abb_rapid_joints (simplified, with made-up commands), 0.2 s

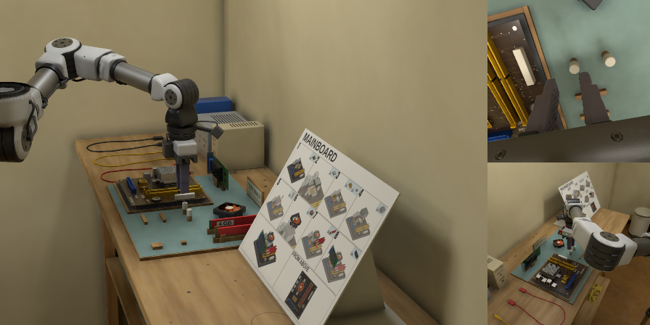R joints -67 107 89 123 76 82 -56, 640 29 79, 0 1 -100, 0 -100 -1, 24. Torso joints 562. Camera 227 -1751 728, 29 91 -31, 95 -30 0
MoveAbsJ [-66.6,106.8,89.3,123.1,75.8,81.9,-55.7], v10, fine, tool0;
g_MoveTo 24.4;
Set_torso [561.9];

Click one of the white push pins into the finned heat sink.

MoveAbsJ [-65.0,105.2,92.7,123.8,78.9,79.7,-57.5], v150, fine, tool0;
